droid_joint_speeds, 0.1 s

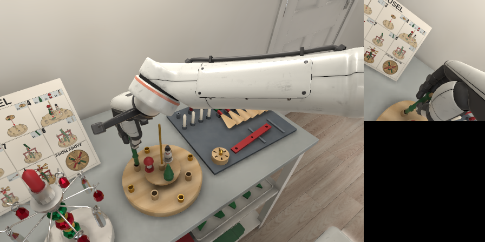R joints -33 9 98 -43 49 37, 622 294 169, 4 1 -100, 100 0 4, 6, tips 22 53 176, 34 80 178, 9 80 178, -14 60 81, -31 58 73. Torso joints 395. Base. Camera 188 417 644, 61 -40 -68, -55 -84 1

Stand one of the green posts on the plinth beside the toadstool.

[-0.01, 0.02, 0.02, -0.02, -0.03, 0.05, 1.00, 0.000, 0.000, 0.000, 0.000, 0.000, 0.000, 0.000, 0.000, 0.000, 0.000, 0.000, 0.000, 0.000, 0.000, 0.000, 0.000, 0.000, 0.000, 0.00]
